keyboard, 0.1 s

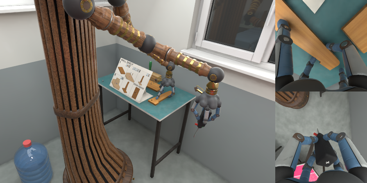R 417 696 907, 0 100 0, 94 0 -33, 34, tips 0 -28 176, 30 -8 178, 12 26 176, -22 9 175. L 315 946 1591, -1 100 -1, -69 0 72, 55, tips 0 37 179, 133 0 168, 0 -38 179, -125 0 172. Base. Camera 964, 2 50 86, 100 -5 0

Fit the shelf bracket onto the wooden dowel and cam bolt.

R> x15 L> x15 ring 2 0 1
